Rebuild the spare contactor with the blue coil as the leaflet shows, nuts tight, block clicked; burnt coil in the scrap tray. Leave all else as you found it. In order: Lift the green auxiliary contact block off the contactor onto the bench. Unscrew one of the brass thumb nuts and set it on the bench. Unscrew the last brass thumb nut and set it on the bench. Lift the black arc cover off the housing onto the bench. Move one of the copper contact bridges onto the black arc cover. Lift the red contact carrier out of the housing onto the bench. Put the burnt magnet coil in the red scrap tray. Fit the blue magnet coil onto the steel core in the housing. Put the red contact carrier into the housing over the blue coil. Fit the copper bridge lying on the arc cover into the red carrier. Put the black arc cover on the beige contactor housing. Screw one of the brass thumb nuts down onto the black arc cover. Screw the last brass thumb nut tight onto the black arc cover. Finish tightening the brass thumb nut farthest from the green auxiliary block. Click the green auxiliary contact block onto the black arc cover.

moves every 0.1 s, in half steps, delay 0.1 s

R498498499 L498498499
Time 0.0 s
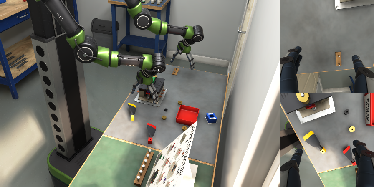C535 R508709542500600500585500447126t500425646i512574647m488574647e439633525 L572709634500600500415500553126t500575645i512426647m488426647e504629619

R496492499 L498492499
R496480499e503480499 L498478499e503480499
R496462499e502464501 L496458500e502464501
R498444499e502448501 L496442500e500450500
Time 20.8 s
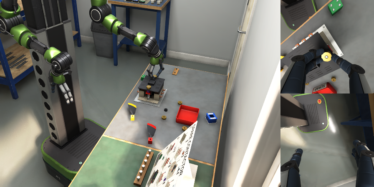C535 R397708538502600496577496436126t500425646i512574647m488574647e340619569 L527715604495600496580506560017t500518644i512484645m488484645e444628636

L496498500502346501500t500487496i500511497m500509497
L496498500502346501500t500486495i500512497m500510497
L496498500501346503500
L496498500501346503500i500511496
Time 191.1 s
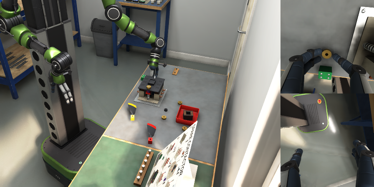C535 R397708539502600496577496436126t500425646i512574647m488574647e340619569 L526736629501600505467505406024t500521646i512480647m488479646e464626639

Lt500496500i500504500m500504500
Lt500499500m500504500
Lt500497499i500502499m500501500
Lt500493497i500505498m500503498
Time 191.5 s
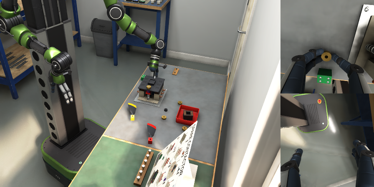C535 R397708539502600496577496436126t500425646i512574647m488574647e340619569 L526738629501600505467505406019t500518646i512483647m488482647e466625639

Lt500489496i500508497m500506498
L497490501m500507497
L497472501m500507498
L499440497498494499500
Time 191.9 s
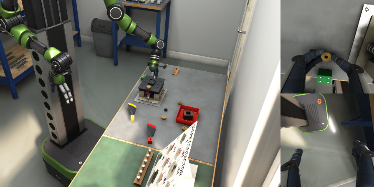C535 R397708539502600496577496436126t500425646i512574647m488574647e340619569 L526737629501600505467505406017t500516645i512483646m488482646e464626639

L500406489499484497500
L498378476500464500500
L497362456500438500500
L500364438500412500500
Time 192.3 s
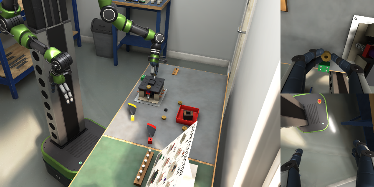C535 R397708539502600496577496436126t500425646i512574647m488574647e340619569 L526725628502600505475505403017t500516645i512483646m488482646e454628638

L499380423500390500500
L500408416500380500500
L500440415498378499500
L502476422497390497500
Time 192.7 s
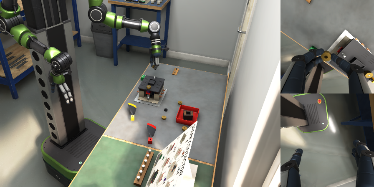C535 R397708539502600496577496436126t500425646i512574647m488574647e340619569 L526704616498600506532507405017t500516645i512483646m488482646e438628637

L503514435497410497500
L501540451497434497500
L500550472496462499500
L499542487498482499500
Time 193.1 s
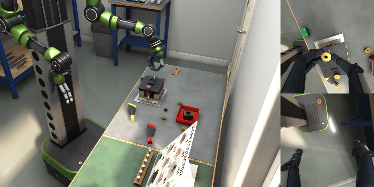C535 R397708539502600496577496436126t500425646i512574647m488574647e340619569 L527704605496600504577506437016t500516645i512483646m488482646e435628639

L499524497
hold
L497502501
hold
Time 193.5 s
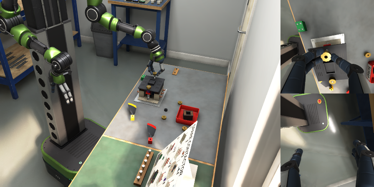C535 R397708539502600496577496436126t500425646i512574647m488574647e340619569 L527709603496600503582505443016t500516645i512483646m488482646e436628639

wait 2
L499504502
L501508503
L501512503
L500512500
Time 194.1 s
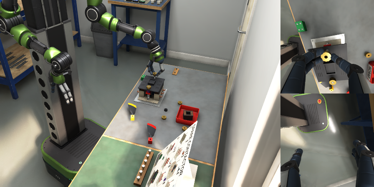C535 R397708539502600496577496436126t500425646i512574647m488574647e340619569 L527710603496600503582505443016t500516645i512483646m488482646e437628639

L498514499
L498514499
L500514500
L499514502
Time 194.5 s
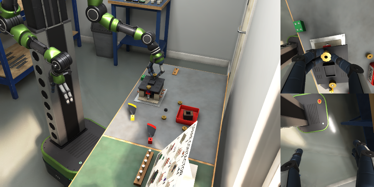C535 R397708539502600496577496436126t500425646i512574647m488574647e340619569 L527713603496600503582505443016t500516645i512483646m488482646e437628639

hold
L498504499
hold
hold
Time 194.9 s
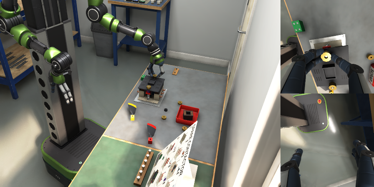C535 R397708539502600496577496436126t500425646i512574647m488574647e340619569 L527714603496600503582505443016t500516645i512483646m488483646e438628638

L496504500500536500500t500490496i500510496m500509497
L496504500500570500500t500486495i500513496m500511496
L494504498500602500500t500485494i500513495m500511496
L494504498499624502500i500512496
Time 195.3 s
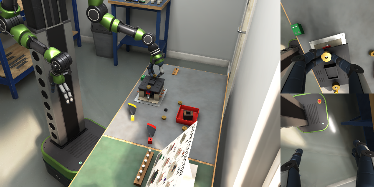C535 R397708539502600496577496436126t500425646i512574647m488574647e340619569 L527714603497600504572505431016t500517645i512484646m488483645e439628638

L494504498499642502500
L494504500497652501500
L494502500497654501500
L495502502499654502500
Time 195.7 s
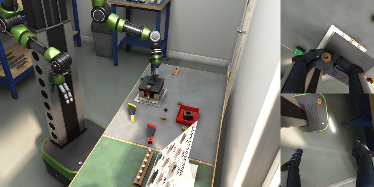C535 R397708538502600496577496436126t500425646i512574647m488574647e340619569 L526714603501600506493506400015t500516645i512484646m488484645e450628635

L495502502499654502500
L495502502499654502500
L497502503501654503500
L497502503501654503500
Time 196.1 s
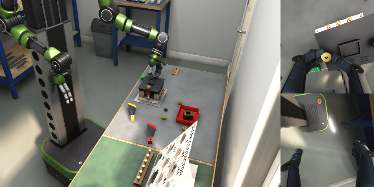C535 R397708538502600496577496436126t500425646i512574647m488574647e340619569 L526714603506600503418506443015t500516645i512484646m488484645e461626632

L499502504501654503500
L499502504501654503500
L500502504503654503500
L501502503504654501500
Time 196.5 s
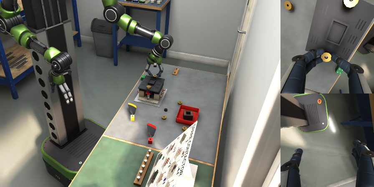C535 R397708539502600496577496436126t500425646i512574647m488574647e340619569 L526714604506600498402506518015t500516645i512484646m488484645e465625629

L501502503502656501500
L502502501502656501500
L502502501502656501500
L502502501503654499500
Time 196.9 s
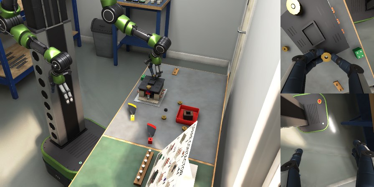C535 R397708539502600496577496436126t500425646i512574647m488574647e340619569 L526715604502600494463506593015t500516645i512484646m488484645e459626628

L503502499501654498500
L501502498501654498500
L501502498501656498500
L501502496501656498500
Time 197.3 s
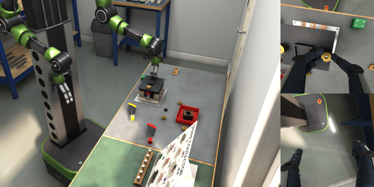C535 R397708539502600496577496436126t500425646i512574647m488574647e340619569 L527715604497600495549506587015t500517645i512484646m488484645e449628633

L500502496501650498500
L500500496499636497500
L499500497499622497500
L499500497499598497500t500491497i500507498m500506498
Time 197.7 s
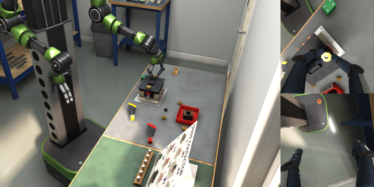C535 R397708539502600496577496436126t500425646i512574647m488574647e340619569 L527715604494600499595506529015t500517645i512484646m488484645e442628637

L496496499500562496500t500498500i500501500m500501500
L496494499t500501500i500499500m500499500
Lt500502500i500498500m500498500
Lt500503500i500496500m500496500
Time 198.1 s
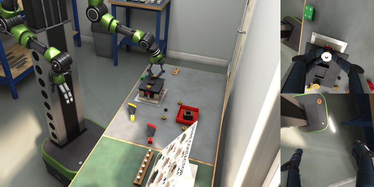C535 R397708539502600496577496436126t500425646i512574647m488574647e340619569 L527714604495600501599505486018t500519645i512483646m488483646e438628639

Lt500503500i500496500m500496500
Lm500498500
Lt500502500i500497500m500498500
L500498500500498500500t500502500m500498501
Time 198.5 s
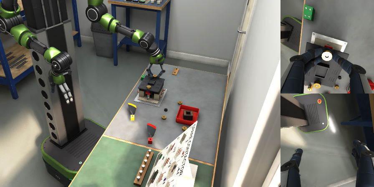C535 R397708538502600496577496436126t500425646i512574647m488574647e340619569 L527714603495600501599505486026t500522645i512479646m488479646e438628639

L499498502500472500500t500502500i500498500m500498501
L499498502500438500500m500498501
L499498502500406500500t500501500i500499500
L499498502500382500500
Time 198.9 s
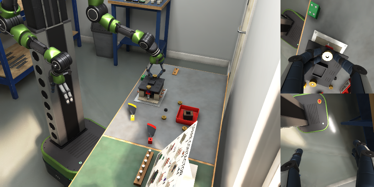C535 R397708539502600496577496436126t500425646i512574647m488574647e340619569 L526714604495600500600505506030t500524645i512477646m488477647e438628639

L499498502500364500500
L499498502501352498500
L499500502501348498500
L499500502502346501500
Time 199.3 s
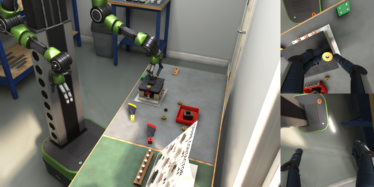C535 R397708539502600496577496436126t500425646i512574647m488574647e340619569 L526714604497600495557505582031t500525646i512477646m488477647e448628633

L497500501502346501500
L497498501501346503500
L496498500499348502500
L496498499499348502500
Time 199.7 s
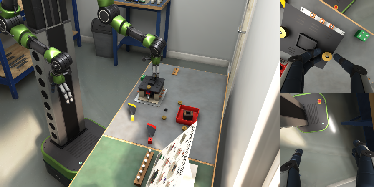C535 R397708538502600496577496436126t500425646i512574647m488574647e340619569 L526714604502600495482505598031t500525646i512477646m488477647e456627629

L496498499499348502500
L498498499499348502500
L497498501499348502500
L497498501499348502500
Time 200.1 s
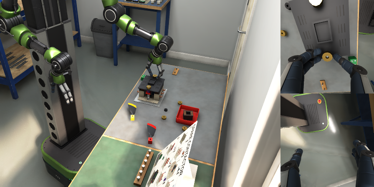C535 R397708538502600496577496436126t500425646i512574647m488574647e340619569 L526714603505600497412506548031t500525646i512477646m488477647e464625627

L497498501499348502500
L498498499499348502500
L498498499499348502500
L498498499500348500500
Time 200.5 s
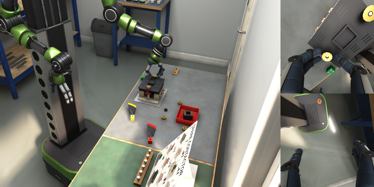C535 R397708539502600496577496436126t500425646i512574647m488574647e340619569 L526714603505600502408505461031t500525646i512477646m488477647e463626631

L498498499498346499500t500499500m500501500
L498500499498346499500t500496499i500503499m500504499
L498500499498348499500t500499500i500501500m500501500
L499502502498348499500
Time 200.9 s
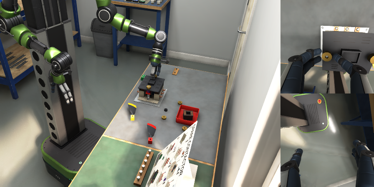C535 R397708539502600496577496436126t500425646i512574647m488574647e340619569 L526714603501600505473505404027t500523645i512478646m488479646e453628634

L499502502499350497500t500497500i500503500m500504500
L500502500499364497500t500495500i500504500m500505500
L501500498499378497500i500504500m500505500
L503498499501398498500t500501500i500504500m500504500
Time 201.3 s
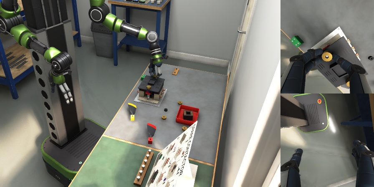C535 R397708539502600496577496436126t500425646i512574647m488574647e340619569 L526714603496600504555506416022t500520645i512481646m488482647e442628637

L503498499501432498500t500499500i500499500m500501500
L500498500501474498500t500492498i500504499m500505498
L498500499501528498500t500486495i500509497m500510496
L498500499501570498500t500486494i500511496m500512495
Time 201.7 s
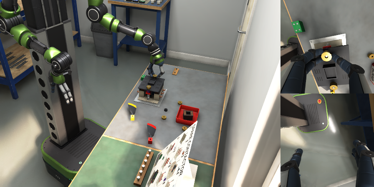C535 R397708539502600496577496436126t500425646i512574647m488574647e340619569 L527714603496600503580505441019t500518645i512482646m488483647e438628638

L496500499500602500500t500489496i500509497m500510497
L496498499500624500500t500488495i500510496m500510496
L496498499497642501500t500486494i500511496m500511496
L496498499497650501500t500487495i500509497m500509497
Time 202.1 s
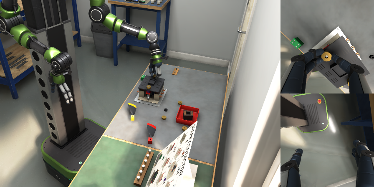C535 R397708538502600496577496436126t500425646i512574647m488574647e340619569 L526715603499600506523506403017t500517645i512483646m488485646e444628636

L496498499497652501500t500489496i500508497m500508497
L496498500497652501500t500488496i500509497m500510497
L497498501499654502500t500486495i500511496m500511496
L497498501499654502500t500485494i500512496m500512496
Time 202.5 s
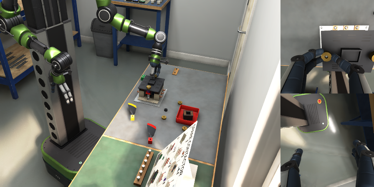C535 R397708539502600496577496436126t500425646i512574647m488574647e340619569 L526715603503600504448505415017t500517645i512482646m488484646e453628634

L497498501502654501500
L499498504502652501500t500486494
L499498502502652501500
L499498502502652501500
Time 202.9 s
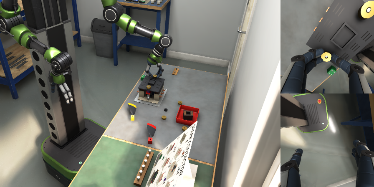C535 R397708539502600496577496436126t500425646i512574647m488574647e340619569 L526715604506600500400506499016t500517644i512483646m488484646e464625629

L499498502502654501500
L501498503502654501500
L501498503502654501500
L502498501503654499500
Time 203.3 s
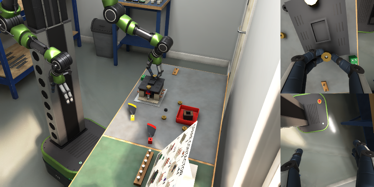C535 R397708539502600496577496436126t500425646i512574647m488574647e340619569 L526715604503600496428505569016t500517644i512483646m488484646e464625627

L502498501501654498500
L502498501501654498500
L502498501501654498500
L501498498501656496500
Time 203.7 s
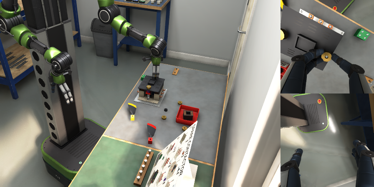C535 R397708539502600496577496436126t500425646i512574647m488574647e340619569 L527715604497600494520506598016t500517644i512483646m488485646e454627630

L501498498500656496500
L501498498500656496500
L501498498500648496500
L501498498500634496500
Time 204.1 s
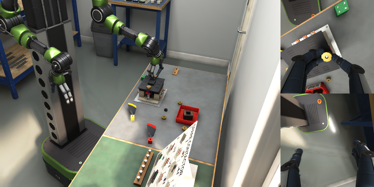C535 R397708539502600496577496436126t500425646i512574647m488574647e340619569 L527715604494600497583507555016t500518644i512484646m488485646e446628635

L499498497500620496500
L499496497497594497500t500492497i500506498m500506498
L499494497497558497500t500499500i500501500m500501500
L498492499t500501500i500499500m500499500
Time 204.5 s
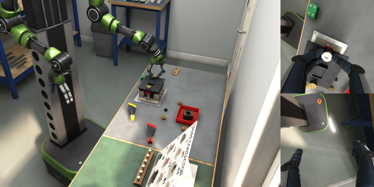C535 R397708539502600496577496436126t500425646i512574647m488574647e340619569 L527715604494600501599506489018t500519645i512483646m488485646e439628638

L500492500499508497500t500502500i500497500m500497500
L500494500t500503500i500496500m500496500
Lt500503500i500496500m500496500
Lt500502500m500495500
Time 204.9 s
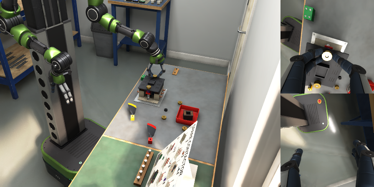C535 R397708539502600496577496436126t500425646i512574647m488574647e340619569 L527714604495600501599505485025t500522645i512479646m488481647e438628639

Li500498500m500496500
L500498500500496500500t500501500i500498500m500497500
L500500500500468500500
L499500502500434500500t500501500m500499500
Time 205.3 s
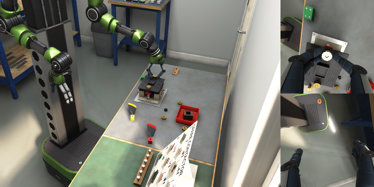C535 R397708539502600496577496436126t500425646i512574647m488574647e340619569 L527714604495600501599505487029t500523645i512477646m488477647e438628639

L497500501500404500500t500501500
L499498502501380498500
L499498502501362498500
L502498501501352498500
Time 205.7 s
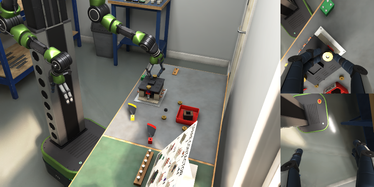C535 R397708539502600496577496436126t500425646i512574647m488574647e340619569 L526714604495600498591506542031t500524645i512477646m488477647e441628637

L499498502501348498500
L499498502502346501500
L497498501502346501500
L497498501501348503500
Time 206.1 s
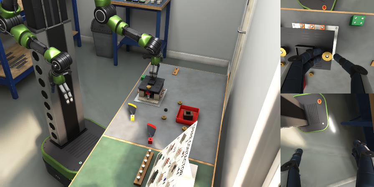C535 R397708538502600496577496436126t500425646i512574647m488574647e340619569 L526714604499600495525505597031t500525645i512477646m488477647e451628632

L496498500499348502500
L496498500499348502500
L496498500499348502500
L496498500499348502500
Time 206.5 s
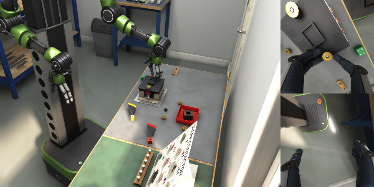C535 R397708538502600496577496436126t500425646i512574647m488574647e340619569 L526714604504600496431506572031t500525645i512477646m488477647e463625627

L498498499499348502500
L498498499499348502500
L498498499499348502500
L498498499499348502500
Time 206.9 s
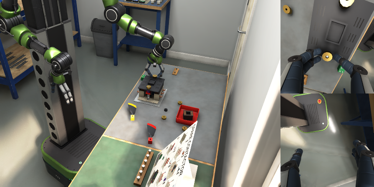C535 R397708538502600496577496436126t500425646i512574647m488574647e340619569 L526714603506600501400506492031t500525645i512477646m488477647e464625630

L498498499499346502500
L498498499500346500500
L498500499498348499500
L498500499498348499500t500496499i500503499m500504499
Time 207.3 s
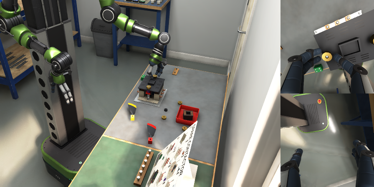C535 R397708539502600496577496436126t500425646i512574647m488574647e340619569 L527714603503600505436506424031t500525645i512477646m488477647e459627633

L500502500498348499500t500500501i500499500m500501500
L499502502498348499500t500494499i500504500m500505499
L499502502499350497500t500498501i500502501m500503501
L500500500499364497500t500496500i500504500m500504500
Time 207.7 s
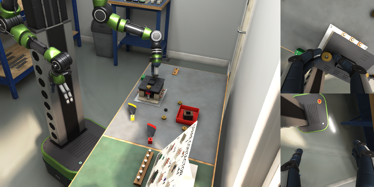C535 R397708539502600496577496436126t500425646i512574647m488574647e340619569 L527714603498600505519505402025t500521645i512479646m488480646e447628636

L500500500501380496500t500496500i500504500m500504500
L503498499501402498500t500496500i500504500m500504500
L503498499499436497500t500499500i500501500m500501500
L500498500499478497500t500493497i500505498m500505498
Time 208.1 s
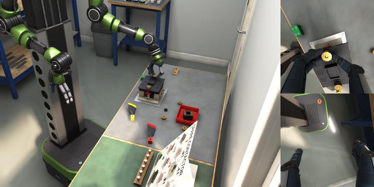C535 R397708538502600496577496436126t500425646i512574647m488574647e340619569 L527714603495600503579506440020t500519646i512481647m488483647e439628638

L498500499501532498500t500487494i500510496m500510496
L498500499500574500500t500484493i500513495m500513495
L498500499500606500500
L496498499500628500500
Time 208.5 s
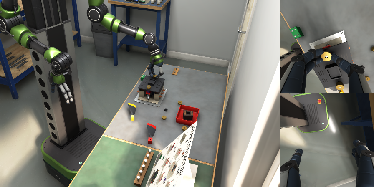C535 R397708538502600496577496436126t500425646i512574647m488574647e340619569 L527715603497600505558506418016t500517644i512483646m488484646e440628637

L496498499498642499500
L496498499498650499500
L498498499497652501500
L497498501499654502500
